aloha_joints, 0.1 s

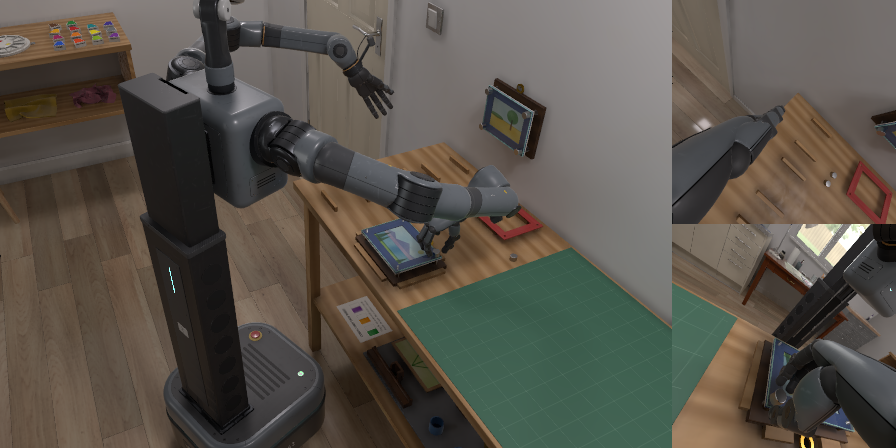R joints 22 87 -46 79 -66 100 30, 360 -439 858, -5 5 -100, -80 60 7, 26, tips 16 25 123, 25 68 125, 6 68 125, -13 40 66. L joints 83 55 -82 82 -73 46 -84, 626 -20 1029, -9 -86 -50, -65 -33 68, 27, tips 58 -103 74, 33 -140 101, 6 -153 101, -22 -144 97. Torso joints 646. Base. Camera -679 -1081 1867, 57 55 -61, 70 -71 0
[1.441, 0.961, -1.423, 1.435, -1.272, 0.808, -1.464, 0.28, 0.058, -0.103, 0.074, 0.033, -0.140, 0.101, 0.006, -0.153, 0.101, -0.022, -0.144, 0.097, 0.380, 1.511, -0.799, 1.384, -1.144, 1.743, 0.529, 0.27, 0.016, 0.025, 0.123, 0.025, 0.068, 0.125, 0.006, 0.068, 0.125, -0.013, 0.040, 0.066, 0.646, 0.000, 0.000, 0.000]

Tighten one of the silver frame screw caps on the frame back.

[1.441, 0.960, -1.423, 1.434, -1.272, 0.808, -1.464, 0.27, 0.058, -0.103, 0.074, 0.034, -0.142, 0.097, 0.006, -0.152, 0.102, -0.022, -0.144, 0.097, 0.380, 1.510, -0.800, 1.384, -1.146, 1.742, 0.530, 0.26, 0.016, 0.026, 0.123, 0.026, 0.066, 0.125, 0.006, 0.067, 0.125, -0.013, 0.040, 0.066, 0.646, 0.000, 0.000, 0.000]
